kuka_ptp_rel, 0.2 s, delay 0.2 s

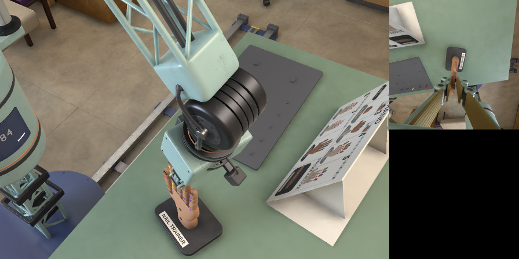R joints -3 41 105 10 54 17, 678 83 246, -33 13 -93, -37 -93 1, 16. Torso joints 235. Base. Camera 972 -275 968, -37 51 -78, 84 55 -5

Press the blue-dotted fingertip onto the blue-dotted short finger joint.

GRIP(28.9)
